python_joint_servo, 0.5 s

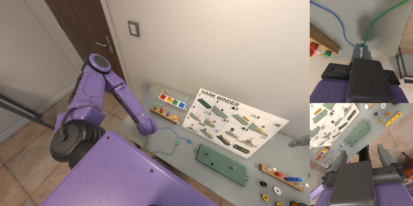R joints 154 77 52 121 65 133 -158, 381 -330 384, 0 0 -100, -48 -88 0, 94. L joints 101 45 37 141 -104 -97 17, 304 243 54, 25 36 -90, -87 49 -4, 11. Torso joints 788. Base. Camera 111 37 713, 48 30 -82, 53 -85 0
right.servo_j([2.692, 1.347, 0.904, 2.104, 1.128, 2.320, -2.759])
right.gripper.move(0.094)
left.servo_j([1.758, 0.777, 0.638, 2.458, -1.816, -1.694, 0.302])
left.gripper.move(0.011)
torso.move(0.788)
base.move(0.000, 0.000, 0.000)

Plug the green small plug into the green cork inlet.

right.servo_j([2.693, 1.346, 0.905, 2.103, 1.129, 2.322, -2.759])
left.servo_j([1.866, 1.111, 0.709, 2.494, -1.888, -1.503, 0.558])
left.gripper.move(0.000)
